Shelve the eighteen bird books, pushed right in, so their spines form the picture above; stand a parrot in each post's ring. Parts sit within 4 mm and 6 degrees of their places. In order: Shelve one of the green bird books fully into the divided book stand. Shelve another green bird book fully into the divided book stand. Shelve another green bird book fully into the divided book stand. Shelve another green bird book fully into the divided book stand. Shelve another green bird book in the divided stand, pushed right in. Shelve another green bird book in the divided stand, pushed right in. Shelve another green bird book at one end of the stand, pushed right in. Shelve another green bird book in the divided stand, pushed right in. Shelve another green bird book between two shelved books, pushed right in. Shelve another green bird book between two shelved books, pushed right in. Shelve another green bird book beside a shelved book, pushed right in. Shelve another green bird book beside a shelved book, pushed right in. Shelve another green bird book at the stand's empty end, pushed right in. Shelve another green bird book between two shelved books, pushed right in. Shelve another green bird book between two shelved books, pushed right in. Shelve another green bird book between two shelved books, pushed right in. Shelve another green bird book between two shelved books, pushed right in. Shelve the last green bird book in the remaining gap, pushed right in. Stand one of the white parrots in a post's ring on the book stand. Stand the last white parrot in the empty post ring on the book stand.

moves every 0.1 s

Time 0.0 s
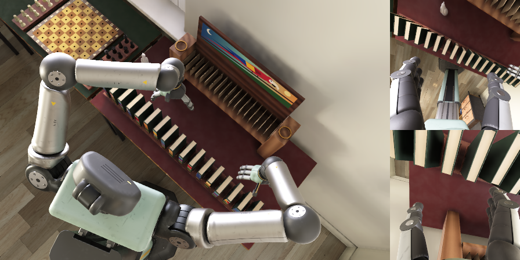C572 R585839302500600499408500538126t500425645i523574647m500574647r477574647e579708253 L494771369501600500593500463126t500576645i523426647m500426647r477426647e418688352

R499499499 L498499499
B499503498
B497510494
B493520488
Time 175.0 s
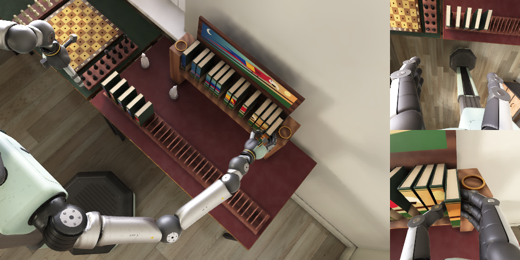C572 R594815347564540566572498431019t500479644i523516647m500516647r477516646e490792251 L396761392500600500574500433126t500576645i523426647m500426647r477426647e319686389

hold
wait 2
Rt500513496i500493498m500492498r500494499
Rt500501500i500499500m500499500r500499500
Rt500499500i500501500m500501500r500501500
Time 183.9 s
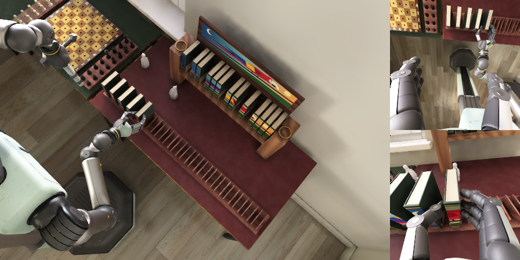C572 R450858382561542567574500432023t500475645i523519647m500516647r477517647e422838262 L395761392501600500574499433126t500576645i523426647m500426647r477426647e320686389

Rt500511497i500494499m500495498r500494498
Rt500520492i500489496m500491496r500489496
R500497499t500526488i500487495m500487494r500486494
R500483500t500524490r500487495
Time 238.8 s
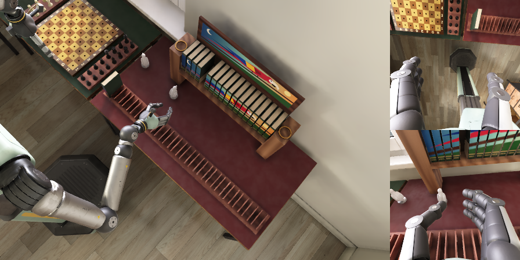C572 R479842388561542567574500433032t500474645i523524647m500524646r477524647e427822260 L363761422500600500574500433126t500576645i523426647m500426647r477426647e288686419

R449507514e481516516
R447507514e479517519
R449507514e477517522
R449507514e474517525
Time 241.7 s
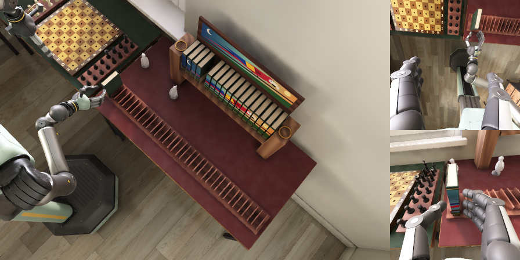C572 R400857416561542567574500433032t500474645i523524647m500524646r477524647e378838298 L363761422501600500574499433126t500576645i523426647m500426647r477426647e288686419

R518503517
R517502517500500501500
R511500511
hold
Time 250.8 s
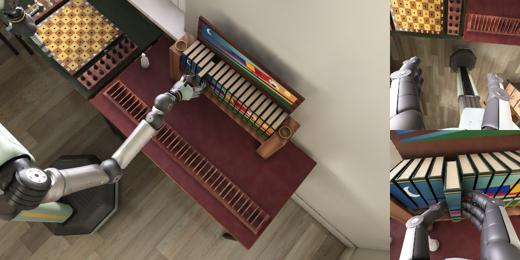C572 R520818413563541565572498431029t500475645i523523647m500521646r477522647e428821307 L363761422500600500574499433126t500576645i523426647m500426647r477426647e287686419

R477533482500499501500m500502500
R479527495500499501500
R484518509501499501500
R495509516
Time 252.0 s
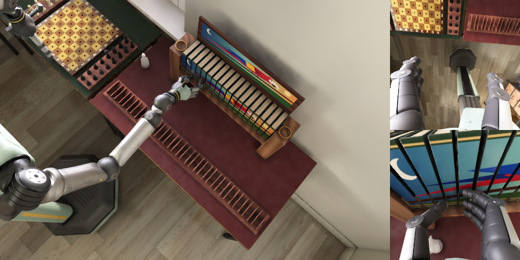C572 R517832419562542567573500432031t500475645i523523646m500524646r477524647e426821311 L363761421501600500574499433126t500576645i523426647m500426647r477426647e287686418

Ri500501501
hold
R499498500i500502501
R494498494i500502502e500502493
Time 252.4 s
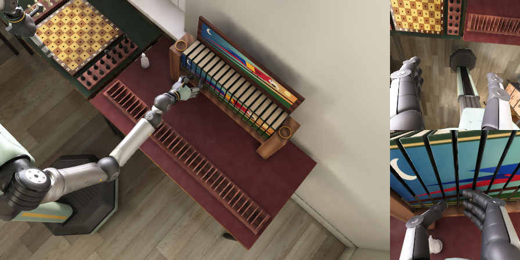C572 R517832419561542567574500432031t500475645i523524646m500524646r477524647e426821310 L363761422501600500574499433126t500576645i523426647m500426647r477426647e287686419

R488497487e496507485
R483497480
R482495479i500499499
R488496486
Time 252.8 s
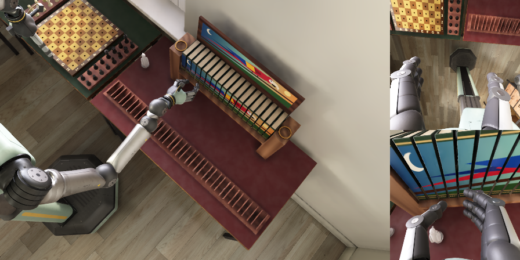C572 R511831412561542567574500433031t500475645i523525647m500524646r477524647e422826303 L363761422500600500574499433126t500576645i523426647m500426647r477426647e287686419

R496498495
hold
hold
hold
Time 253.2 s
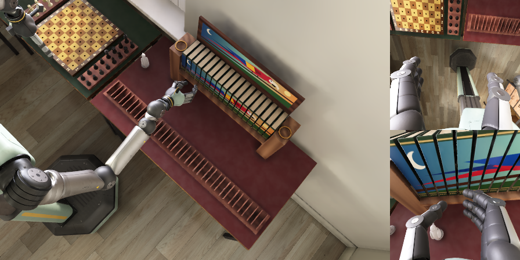C572 R510830411561542567574500433031t500475645i523524646m500524646r477524647e421826302 L363761422500600500574499433126t500576645i523426647m500426647r477426647e287686419

hold
Rt500497501i500504501m500503501r500504501
Rt500485505i500519504m500515504r500524503
Rt500471505i500547500m500532504r500545501
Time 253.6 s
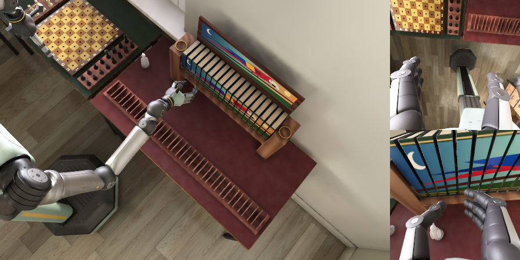C572 R510830411561542567574500433039t500471646i523530648m500528648r477531649e421826302 L363761422501600500574499433126t500576645i523426647m500426647r477426647e287686419

Rt500459500i500560490m500538500r500564486
Rt500464497i500552483m500535496r500555479
Ri500534482r500534482
Rt500486496i500517489m500511497r500515490
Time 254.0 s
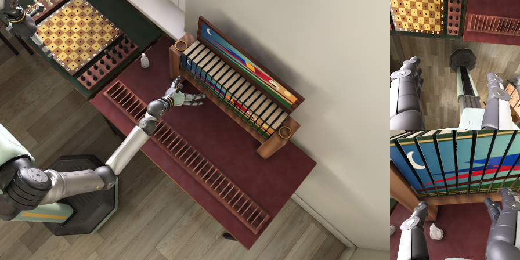C572 R510830411561542567574500433120t500432648i523593636m500570648r477597634e421826302 L363761422500600500574499433126t500576645i523426647m500426647r477426647e287686419

Rt500491497i500510493r500506495
Rt500495498r500502498
R499499499
R497499497r500502498 B503500500
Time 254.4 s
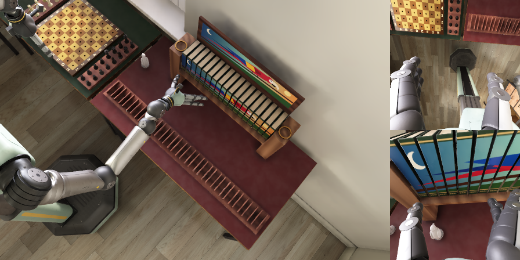C572 R510830411561542567574500433126t500425645i523602630m500573647r477601631e421826302 L363761422501600500574499433126t500576645i523426647m500426647r477426647e287686419

R495499494 B506500500
R494500493 B509500500
R493501492 B511500500
R492499491 B513500500
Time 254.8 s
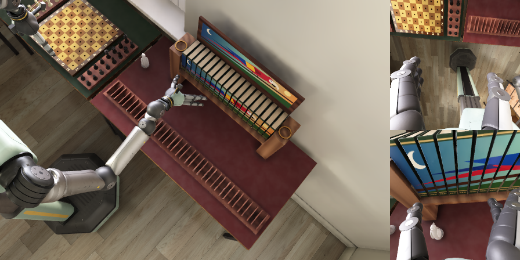C572 R510830411561542567574500433126t500424645i523601630m500573647r477601631e422828302 L366761424501600500574499433126t500576645i523426647m500426647r477426647e290686421

R491499489 B514500500
R489499489 B514500500
R489499489 B514500500
R490498489e497503489 B513500500
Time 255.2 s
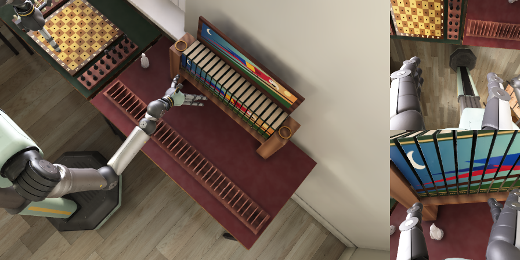C572 R510830411561542567574500433126t500424645i523601630m500573647r477601631e423830302 L370761429500600500574499433126t500576645i523426647m500426647r477426647e294686426

R491499489 B512500500
R493499492 B510500500
R494499494 B508500500
R495498495 B506500500
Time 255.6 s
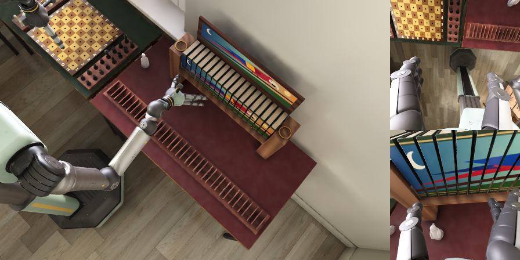C572 R510830411561542567574500433126t500424645i523601630m500573647r477601631e424831302 L373761432500600500574499433126t500576645i523426647m500426647r477426647e297686429

hold
hold
hold
R494507497498493500500t500502500m500497500r500502498
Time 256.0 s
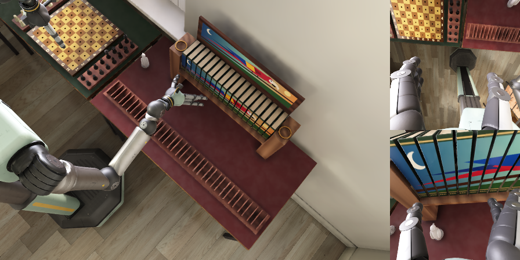C572 R510830411561542567574500433126t500424645i523601630m500573647r477601631e424832302 L373761433501600500574499433126t500576645i523426647m500426647r477426647e297686430

R490516496497486500500t500506500m500494500
R489520495496483500500t500509500m500491500
R489520495496483500500t500510500m500490500
R488519495496483500500t500510500m500490500
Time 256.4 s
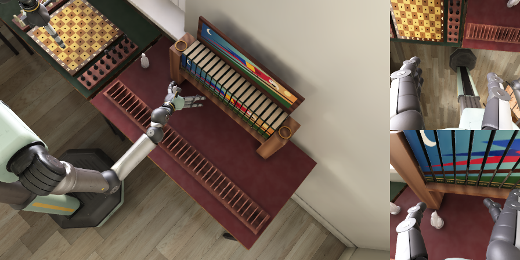C572 R506837410547546576586497449116t500432645i523601630m500565647r477600631e425831298 L373761433501600500574499433126t500576645i523426647m500426647r477426647e298686430

R487520495496482500500t500508500m500490500
R488518496496483500500t500507500m500489500
R488518496496483500500t500506500m500489500
R488519496496482499500t500507499m500489500
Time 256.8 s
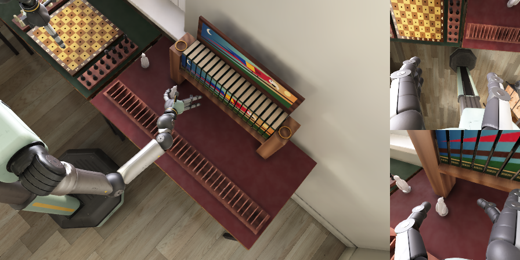C572 R500847408524551583597494476091t500442646i523601631m500551647r477600631e432828295 L373761433501600500574499433126t500576645i523426647m500426647r477426647e297686430

R488520496496482499500t500507499m500489500
R488519496497483499500t500508499m500489500
R488518497497483498500t500508500m500495500
R490516499497485498500t500509500m500496500
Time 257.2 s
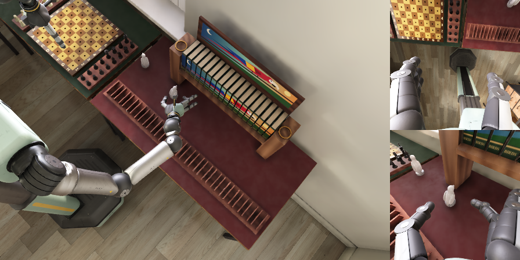C572 R494857407503555583600491502071t500450645i523601631m500539647r477600631e439824295 L374761433500600500574500433126t500576645i523426647m500426647r477426647e297686430

R492515502497487498500t500509500
R494517507498493499500t500509500
R495518511t500504500i500500499m500489499r500501499
R495511508t500500499i500501499m500499500r500502498
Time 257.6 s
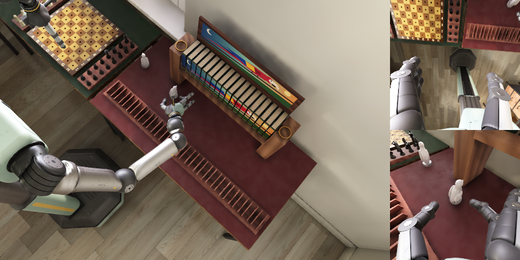C572 R491864409494557582598490514058t500459645i523601631m500535647r477600631e443821299 L374761433500600500574500433126t500576645i523426647m500426647r477426647e297686430

Rt500502500i500502498
Rt500503500i500503498r500504496
R499499499i500504496
R500501501i500503498
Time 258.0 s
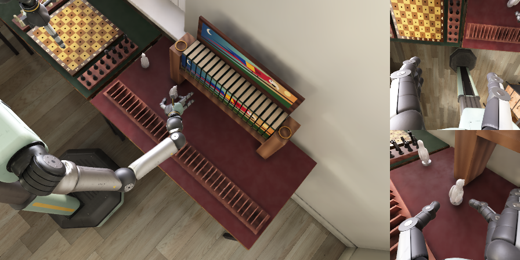C572 R491865410494557582599490514057t500461645i523601631m500536647r477600632e442822299 L373761433501600500574500433126t500576645i523426647m500426647r477426647e297686430

R501507509t500501500m500501500r500503498
R502513517
R502516522
R501516522
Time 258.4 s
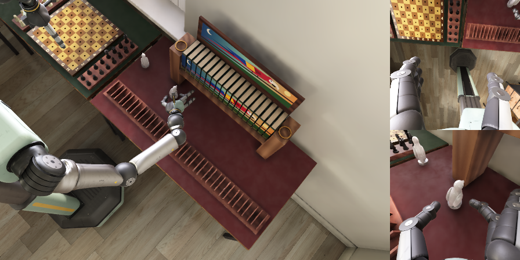C572 R492871416494557582598490514057t500461645i523602630m500536647r477602630e444820306 L373761433500600500574500433126t500576645i523426647m500426647r477426647e297686430

R499514520
R498512517
R498506510
hold
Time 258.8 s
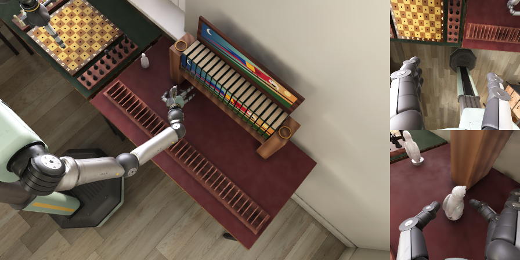C572 R492876424494557582599490514057t500461645i523602630m500536647r477602629e444817314 L373761433500600500574499433126t500576645i523426647m500426647r477426647e297686430

hold
hold
Rt500503500m500496500
Rt500505500m500495500
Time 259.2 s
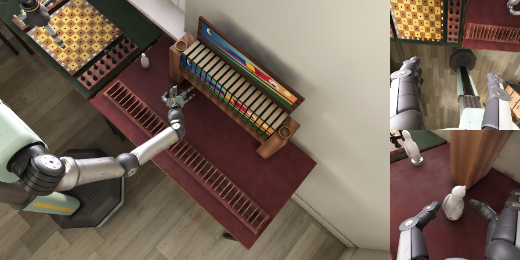C572 R492876424494557582599490514056t500462645i523602630m500536647r477602629e444817314 L373761433501600500574499433126t500576645i523426647m500426647r477426647e297686430

Rt500505500m500495500
Rt500505500m500495500
Rt500505500m500495500
Rt500505500m500495500
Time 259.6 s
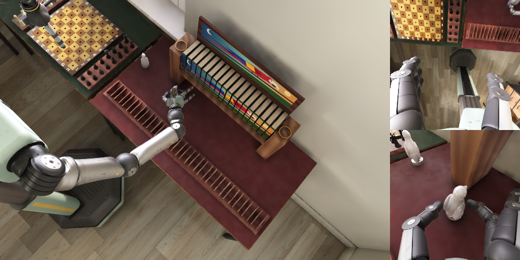C572 R492876424494557582599490514044t500468645i523602630m500529647r477602629e444817314 L373761433500600500574499433126t500576645i523426647m500426647r477426647e297686430

Rt500505500m500495500
Rt500505500m500495500
Rt500501500m500499500
Rt500507498i500499500m500489497r500498502
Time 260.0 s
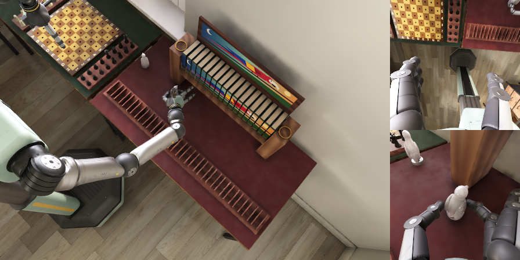C572 R492876424494557582599490514039t500470645i523602630m500527647r477602629e444817314 L373761433500600500574499433126t500576645i523426647m500426647r477426647e297686430

Rt500514496i500497503m500478492r500494505
Rt500520494i500494505m500470488
R494492496t500520493i500494505r500494505
R486480489t500521493i500493505m500470488r500494505
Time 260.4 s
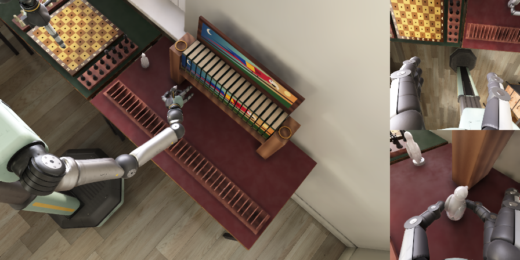C572 R491874423494558582599490514035t500472645i523595636m500525646r477596635e444818313 L374761433500600500574499433126t500576645i523426647m500426647r477426647e297686430

R479467483r500493505
R475458479t500521493i500496503m500468487r500493505
R477459483500503500500i500495503
R485464493501508500500r500495503
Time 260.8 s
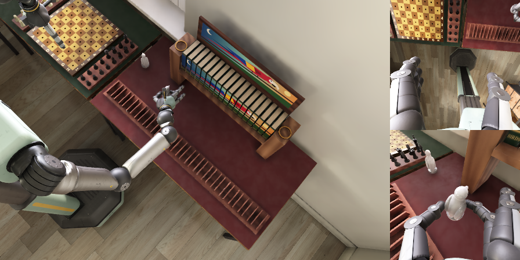C572 R481858415498558582599490510035t500472645i523588641m500525646r477589640e437825301 L373761432501600500574499433126t500576645i523426647m500426647r477426647e297686430

R493467502501513500500i500498501r500497502
R498468508500516500500i500497502
R499467509500517500500i500497502r500498501
R499465509501518500500r500499500e489505509
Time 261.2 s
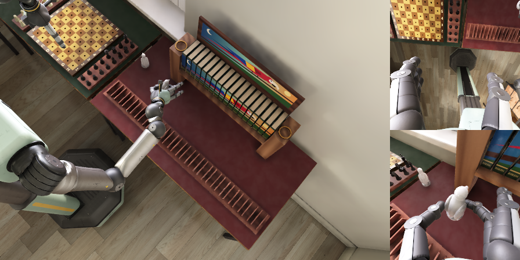C572 R481844419517558580598490486035t500472645i523585643m500525646r477585642e430829301 L374761433500600500574499433126t500576645i523426647m500426647r477426647e298686430

R499465509501519500500i500499500e491503511
R499466509500519500500r500498501
R500467509500518500500r500496502
R499466510500518500500i500497501
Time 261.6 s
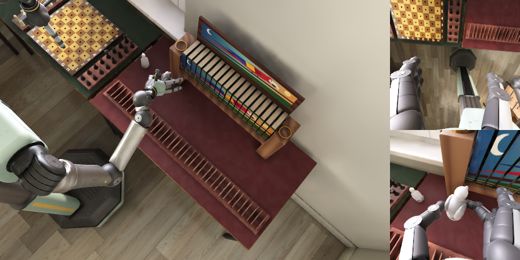C572 R482829423539558572591490459035t500472645i523584643m500525646r477583643e427830306 L373761433501600500574499433126t500576645i523426647m500426647r477426647e297686430

R499466510500518500500
R499466510501518500500i500496502r500497501
R500466510501518499500i500496502
R500467509500518500500
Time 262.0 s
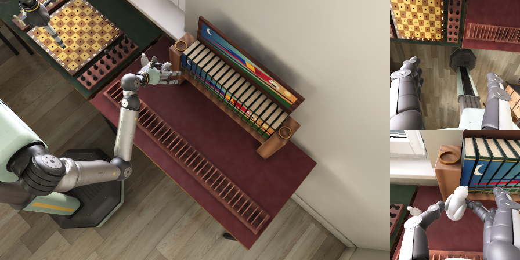C572 R482815428557557559576490436035t500472645i523579645m500525646r477579644e438823311 L373761433500600500574499433126t500576645i523426647m500426647r477426647e298686430

R500468509500519500500r500498501
R500473510500518500500
R501474513500518500500
R501472518500518500500
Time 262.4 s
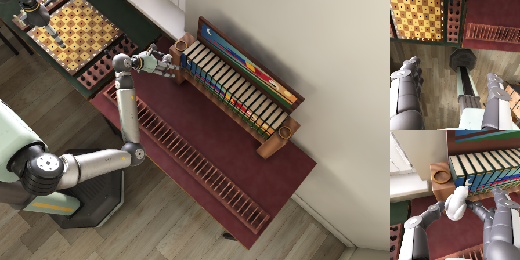C572 R483805432570558543558490419035t500472645i523578645m500525646r477578645e453805323 L373761433500600500574500433126t500576645i523426647m500426647r477426647e297686430

R501472524500518500500
R502476527500518500500
R504480528500518500500
R506483526501517500500
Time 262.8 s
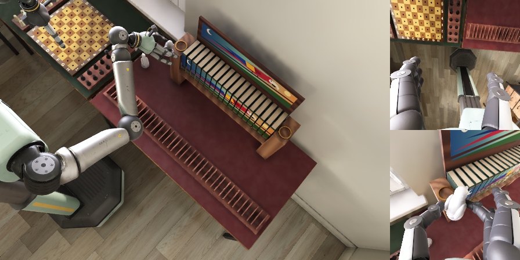C572 R486794444580557519530490405035t500472645i523578645m500525646r477578645e452787345 L373761433500600500574500433126t500576645i523426647m500426647r477426647e297686430

R510487523501513500500
R518491520500507500500
R524495516
R526499513
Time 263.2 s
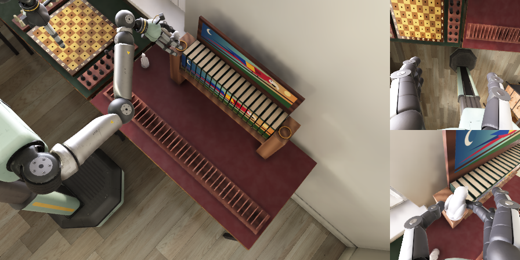C572 R493791453581557511520490403035t500472645i523578645m500525646r477578645e444777358 L373761433501600500574499433126t500576645i523426647m500426647r477426647e297686430

R520501508
R510502502
R502501499
hold
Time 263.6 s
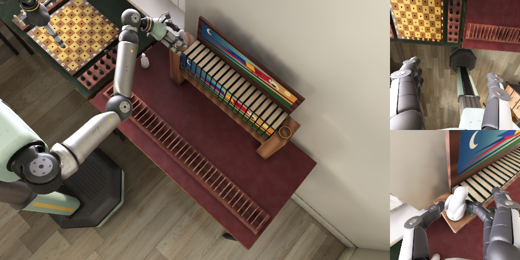C572 R498792455581557511521490403035t500472645i523578645m500525646r477578645e442775360 L373761433501600500574499433126t500576645i523426647m500426647r477426647e297686430

R499499498
hold
hold
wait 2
R501498497
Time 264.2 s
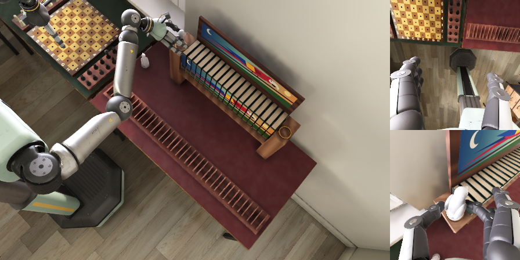C572 R498792455581557512521490403035t500472645i523578645m500525646r477578645e442775360 L373761433501600500574499433126t500576645i523426647m500426647r477426647e297686430

hold
hold
hold
R502504498499500500500
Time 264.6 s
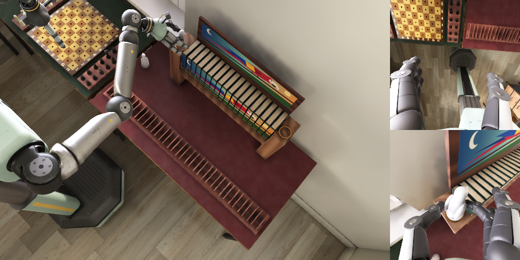C572 R499793455581557512521490403035t500472645i523578645m500525646r477578645e442775359 L373761433501600500574499433126t500576645i523426647m500426647r477426647e297686430

R505509498
R504513498499500500500
R501513498
R499510498
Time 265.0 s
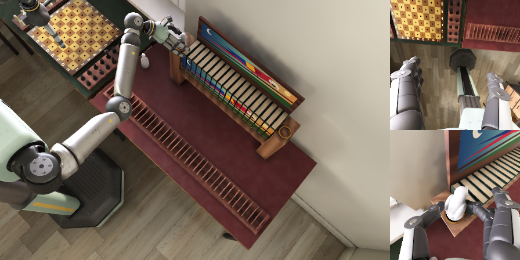C572 R500798455581557511521488403035t500472645i523578645m500525646r477578645e441777360 L373761433501600500574499433126t500576645i523426647m500426647r477426647e297686430

R499507498
R499506498
R499505498
R499503498
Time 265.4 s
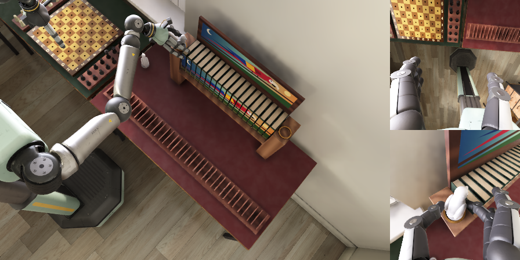C572 R500801455581557511521488403035t500472645i523578645m500525646r477578645e441778360 L373761433501600500574499433126t500576645i523426647m500426647r477426647e297686430

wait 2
Rt500516495m500475491
Rt500506499m500491498
Rt500499500m500500501
Rm500501500
Rt500499500
